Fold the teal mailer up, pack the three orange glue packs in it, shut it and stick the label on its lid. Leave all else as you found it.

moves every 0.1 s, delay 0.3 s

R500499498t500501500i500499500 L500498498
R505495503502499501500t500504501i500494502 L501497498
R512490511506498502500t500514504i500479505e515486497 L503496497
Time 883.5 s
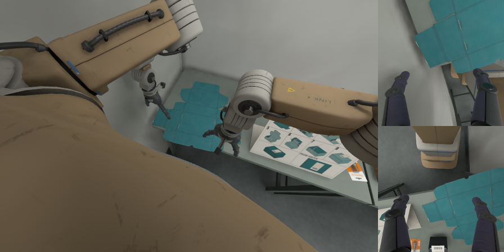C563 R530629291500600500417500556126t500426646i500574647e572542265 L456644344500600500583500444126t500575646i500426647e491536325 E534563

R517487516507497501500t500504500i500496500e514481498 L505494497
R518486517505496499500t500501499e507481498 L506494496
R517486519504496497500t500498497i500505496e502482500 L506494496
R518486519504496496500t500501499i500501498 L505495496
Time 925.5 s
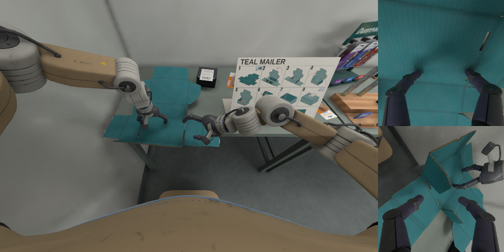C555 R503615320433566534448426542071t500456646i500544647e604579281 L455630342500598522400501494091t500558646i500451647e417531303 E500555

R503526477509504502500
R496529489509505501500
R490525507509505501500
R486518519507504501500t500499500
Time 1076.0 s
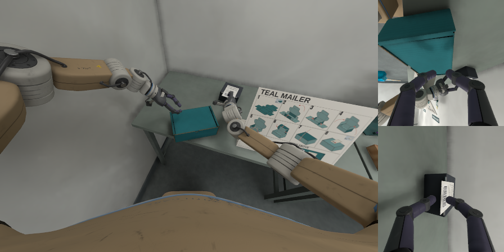C555 R556634391518541590520409537017t500483645i500516646e572594279 L486619357566574510488497599018t500518646i500483647e414540302 E500555

Rt500506500i500495500
hold
Rt500506500i500495500
Rt500506500i500495500
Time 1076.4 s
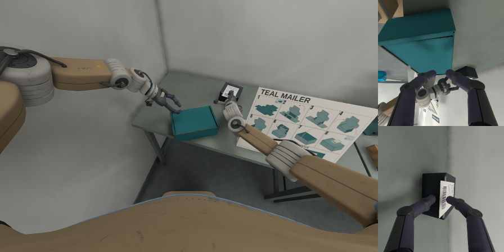C555 R557635392518541590520409537019t500482646i500518647e572594280 L486619357566574510488497599018t500518646i500483647e414540302 E500555

Rt500506500i500495500
Rt500506500i500495500
Rt500505500i500494500
Ri500494500
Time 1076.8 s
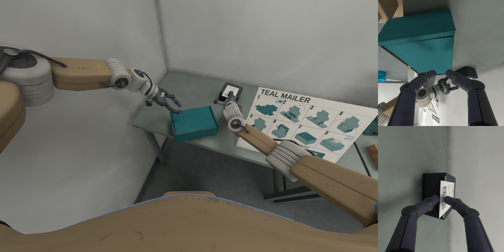C555 R557635392518541590520409537005t500490646i500511647e572594280 L486619357566574510488497599018t500518646i500483647e414540302 E500555

Rt500506497i500492496
Rt500511493i500484491
Rt500516491i500478487
Rt500514492
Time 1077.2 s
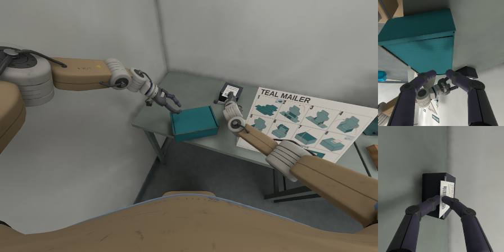C555 R557635392518541590520409537000t500493647i500508648e572594280 L486619357566574510488497599018t500518646i500483647e414540302 E500555

hold
hold
R500494498
R501489498
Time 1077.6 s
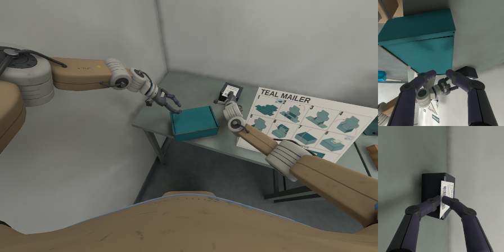C555 R557634392518540590520409537000t500495645i500508646e572594280 L486619357566574510488497599018t500518646i500483647e414540302 E500555

R501486498
R500483497
R499471496e511496503
R498458494e515494504
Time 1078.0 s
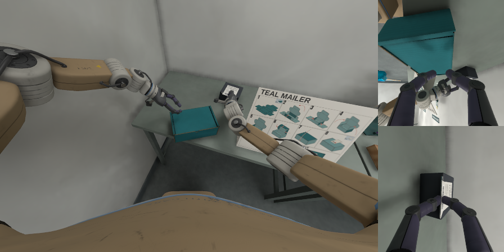C555 R557632392518541590520409537000t500496645i500507646e573594279 L486619356566574510488497599018t500518646i500483647e414540302 E500555

R495452492500499500500
R491457488500497500500
R481471480501493500500
R473488472502489500500
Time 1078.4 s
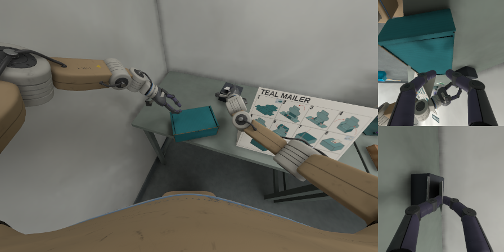C555 R556618390517541590520409538000t500496645i500507646e579593280 L486619357566574510488497599018t500518646i500483647e414540302 E500555

R468498467502487500500
R467500467502486500500
R466501466502486500500e510507486
R466501467502486500500
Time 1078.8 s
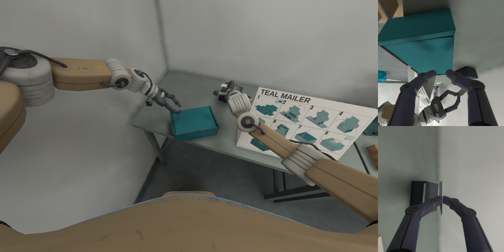C555 R546611381505540592515409539000t500496645i500507646e585595275 L486619357566574510488497599018t500518646i500483647e414540302 E500555

R467501467501486500500t500512495i500478488
R467500467501486500500
R467501467502486499500
R466501467502486500500
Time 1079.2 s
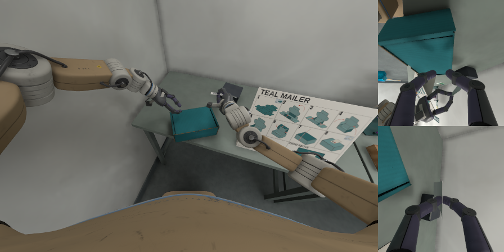C555 R532612367487538592507408539000t500496645i500507646e589598269 L486619357566574510488497599018t500518646i500483647e414540303 E500555

R467501468502486500500
R467501467501486500500e503502494
R467501467501486500500e503501496
R469500469501487500500
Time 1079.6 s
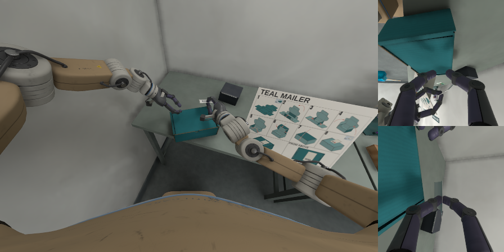C555 R518612354469536588499407537000t500496645i500508646e590601264 L486619357566574510488497599018t500518646i500483647e414540303 E500555

R480500480501491500500
R492499492
hold
hold
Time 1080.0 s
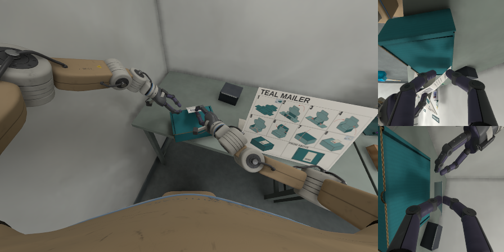C555 R506613343455535582493407535000t500496645i500508646e590602263 L486619357566574510488497599018t500518646i500483647e414540303 E500555

R501504499499500500500
R501509498
R501513497498500499500 L504500498
R501514497496500499500 L510501498
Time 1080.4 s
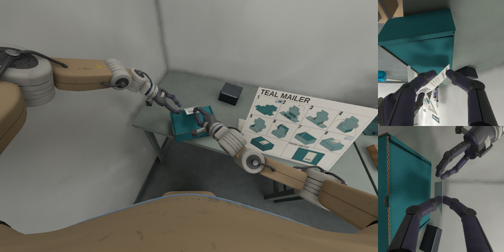C555 R506614343454535582492407536000t500496645i500508646e590602262 L486620357566574510488497599018t500518646i500483647e414540303 E500555

R501515495491500498500 L513502497
R501516493487500497500 L513502497
R501513493487500497500 L513502497
R501508495489500498500 L513502498
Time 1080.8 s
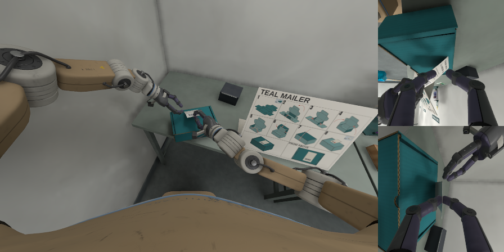C555 R506620342455541579491410542000t500496645i500508646e591602262 L489620357566574510488497599018t500518646i500483647e416541303 E500555

R500505497490500498500 L513502498
R500506498490500498500e494498508 L513502498
R500506498490500498500 L513502497
R500505498491500498500 L511503497
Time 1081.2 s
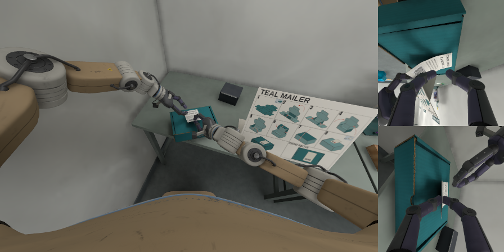C555 R506625340457555571488418556000t500496645i500508646e590601263 L494622356566574510488497599018t500518646i500483647e420543304 E500555

R500503497 L508509493
L504516490
L502518491
L501516493t500502500i500498500
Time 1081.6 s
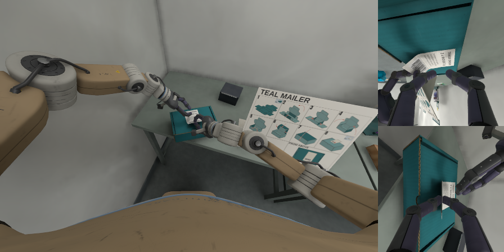C555 R507628339458564565487425565000t500496645i500508646e587601265 L499624355566574510488497599018t500518646i500483647e424545304 E500555

L500512496
L499509498t500502500
L498509498i500497501
L498509498t500503501i500497502
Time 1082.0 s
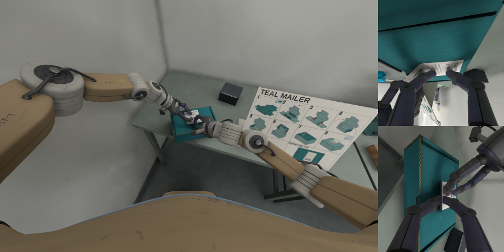C555 R507628339458564564486425565000t500496645i500507646e587601265 L500630353567574510488496599019t500518646i500483646e424549303 E500555

Li500496502
Rt500511494i500477487
Rt500509496i500482491 Lt500504502i500496503
R499498500t500503499i500494498 Li500495503
R499497501t500499500i500501500 Lt500505502
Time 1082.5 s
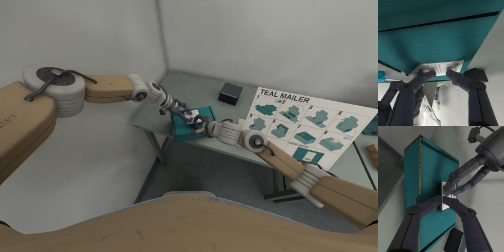C555 R507628340458564565486425565000t500496645i500507646e586601266 L500631354567573511488496599019t500518645i500482645e425550304 E500555

R499496501499500500500t500496500i500503500
R499496500t500499500i500500499 Li500494504
R500497495t500499500i500502500 Lt500506502i500493504
R501497490t500493500i500506500
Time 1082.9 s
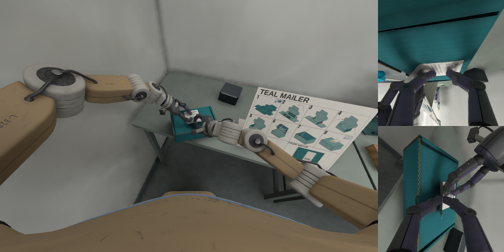C555 R506627340458564564486426565000t500494646i500509647e586601267 L500631354567573511488496599019t500518645i500482645e425550304 E500555

R502497487t500490499i500507500 Lt500506502i500492504
R502496484i500503500 Lt500507502
R503496482t500494497i500504500
R503497483 Lt500498500i500500501
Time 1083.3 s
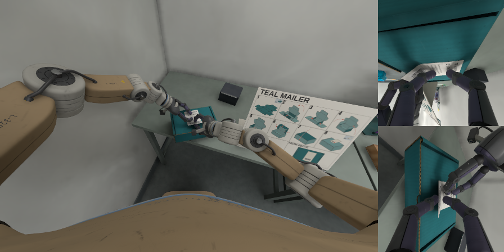C555 R507627338458565564486426566012t500485647i500513646e587602265 L500630353567573510489497599024t500520646i500480646e425550303 E500555

R502497487 Lt500490497i500513497
Rt500501498 Lt500483494i500527492
Rt500502498 Lt500477490i500541484
Rt500503499 Lt500478488i500547477
